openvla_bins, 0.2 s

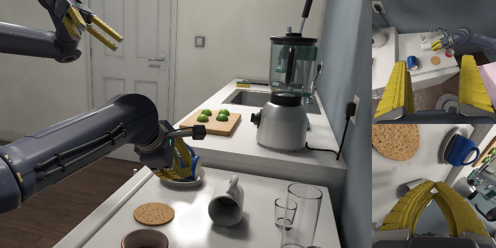R -7 107 775, 40 50 77, 5 -85 53, 0. L -222 -220 863, 66 67 -35, -47 1 -88, 110. Camera 438, 4 -96 -28

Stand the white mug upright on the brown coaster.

137 127 124 112 109 100 93 128 128 128 128 128 128 255
